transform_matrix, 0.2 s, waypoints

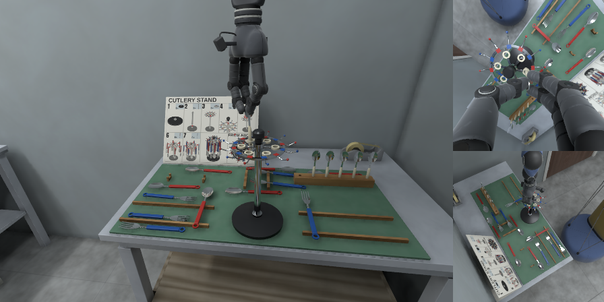R 649 -279 346, -5 0 -100, 80 60 -3, 0, tips 0 -10 176, 15 6 177, -15 7 177. Base. Camera 76 -320 504, 88 16 -44, 15 -99 -5
matrix: -0.601 0.798 -0.046 0.649 0.799 0.602 0.003 -0.279 0.030 -0.035 -0.999 0.346; gripper: 0.000; thumb: 0.000 -0.010 0.176; index: 0.015 0.006 0.177; middle: -0.015 0.007 0.177
base: 0.000 0.000 0.000

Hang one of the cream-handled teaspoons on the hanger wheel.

matrix: -0.736 0.675 -0.053 0.644 0.677 0.736 -0.011 -0.272 0.032 -0.044 -0.999 0.340; thumb: 0.000 0.002 0.170; index: 0.015 -0.003 0.173; middle: -0.015 -0.001 0.174
